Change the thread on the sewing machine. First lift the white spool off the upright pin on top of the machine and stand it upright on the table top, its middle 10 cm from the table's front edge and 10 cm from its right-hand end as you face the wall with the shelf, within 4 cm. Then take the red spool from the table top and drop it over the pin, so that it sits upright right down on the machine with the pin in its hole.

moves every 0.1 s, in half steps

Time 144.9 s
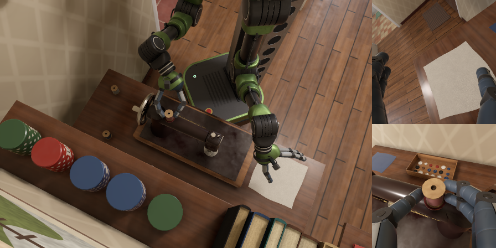C572 R486753336494555417400498506029t500477646i512523646m488524647e503761455 L593775290572561466431552449126t500575645i512426647m488426647e560775393

Rt500492500i500507500m500506500
hold
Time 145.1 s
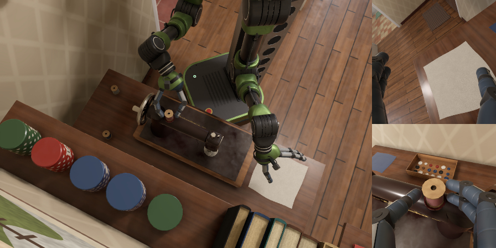C572 R486753336494555417400498506039t500471646i512527646m488528647e503761455 L593775290572561466431552449126t500575645i512426647m488426647e560775393

Rm500502500
hold
R503496508t500493500i500507500m500507500
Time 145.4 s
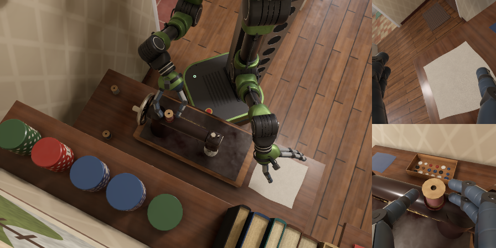C572 R486753336494555417400498506043t500469646i512529646m488529647e503761455 L593775290572561466431552449126t500575645i512426647m488426647e560775393

R503488520t500485500i500516500m500516500
R505474540t500486500
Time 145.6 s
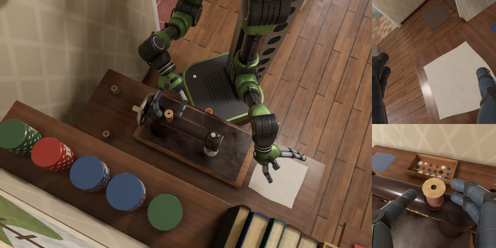C572 R486753337494555417400498506056t500462646i512536647m488536647e503761455 L593775290572561466431552449126t500575645i512426647m488426647e560775393

R506456568
R508442588
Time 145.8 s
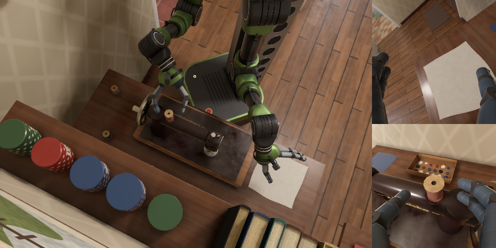C572 R486750341494555417400498506072t500455646i512544647m488544647e503762457 L593775290572561466432552449126t500575645i512426647m488426647e560775393

R509434601
R509436596
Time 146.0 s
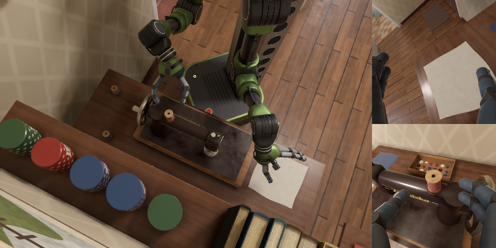C572 R486745349494555416400498506074t500454646i512545646m488545647e503764460 L593775290572561466432552449126t500575645i512426647m488426647e560775393

R508448580
R506464555
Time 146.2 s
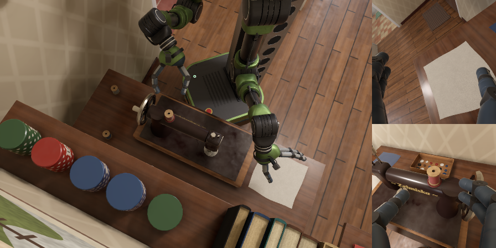C572 R487740356494555416400498506074t500454646i512545646m488545647e503765462 L593775290572561466432552449126t500575645i512426647m488426647e560775393

hold
R503490514
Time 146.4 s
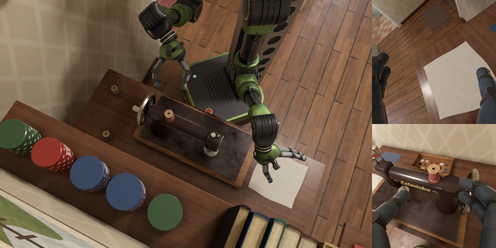C572 R487738359494555417400498506074t500454646i512545646m488545647e503765463 L593775290572561466432552449126t500575645i512426647m488426647e560775393

hold
hold
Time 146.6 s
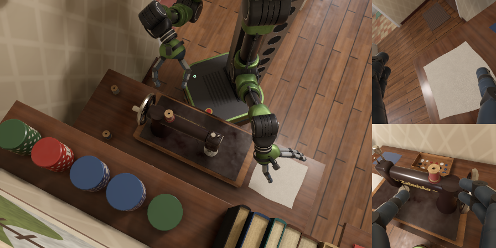C572 R487738359494555417400498506074t500454646i512545646m488545647e503765463 L593775290572561466432552449126t500575645i512426647m488426647e560775393

hold
hold
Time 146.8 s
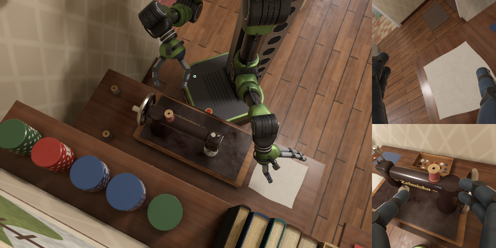C572 R487738359494555417400498506074t500454646i512545646m488545647e503765463 L593775290572561466431552449126t500575645i512426647m488426647e560775393

hold
hold
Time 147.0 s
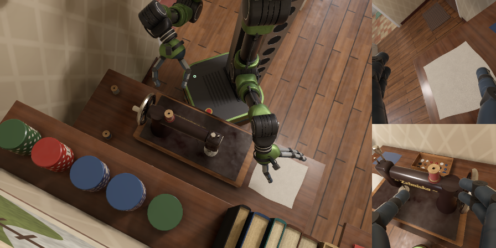C572 R487738359494555417400498506074t500454646i512545646m488545647e503765463 L593775290572561466431552449126t500575645i512426647m488426647e560775393

hold
hold
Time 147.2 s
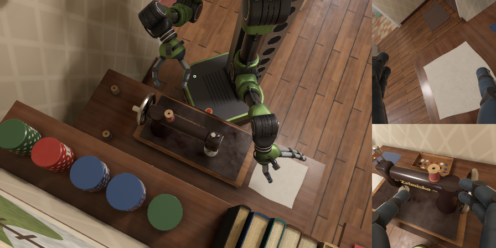C572 R487738359494555417400498506074t500454646i512545646m488545647e503765463 L593775290572561466431552449126t500575645i512426647m488426647e560775393

done
